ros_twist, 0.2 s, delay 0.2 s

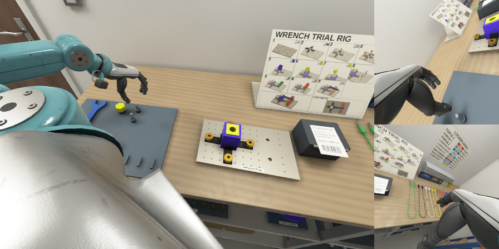R 537 -279 345, 1 1 -100, 100 0 1, 96, tips 15 -12 123, 21 106 124, 4 106 125. L 267 534 129, 4 0 -100, -99 -14 -4, 50, tips 15 -15 125, 24 -79 126, 6 -80 126. Base. Head 50 50. Camera 105 59 518, 42 49 -76, 76 -65 0

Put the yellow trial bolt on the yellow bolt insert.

right_twist: {linear: {x: 0.000, y: 0.000, z: 0.000}, angular: {x: 0.00, y: 0.00, z: 0.00}}
right_gripper: {position: 0.096}
right_thumb: {thumb_x: 0.000, thumb_y: 0.000, thumb_z: 0.000}
right_index: {index_x: 0.000, index_y: 0.000, index_z: 0.000}
right_middle: {middle_x: 0.000, middle_y: 0.000, middle_z: 0.000}
left_twist: {linear: {x: -0.080, y: 0.141, z: -0.084}, angular: {x: 0.00, y: 0.04, z: 0.99}}
left_gripper: {position: 0.051}
left_thumb: {thumb_x: 0.000, thumb_y: 0.000, thumb_z: 0.000}
left_index: {index_x: 0.000, index_y: 0.000, index_z: 0.000}
left_middle: {middle_x: 0.000, middle_y: 0.000, middle_z: 0.000}
cmd_vel: {linear: {x: 0.000, y: 0.000}, angular: {z: 0.00}}
head: {pan: 0.00, tilt: 0.00}
